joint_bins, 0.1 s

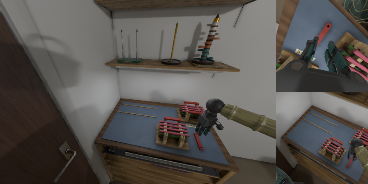R joints 123 92 56 125 -92 -89 33, 511 -504 120, 0 0 -100, -1 100 0, 32. Torso joints 671. Base. Camera 139 -11 694, 86 -9 -51, -11 -99 0

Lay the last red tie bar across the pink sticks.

126 130 125 127 125 132 141 72 128 128 128 128
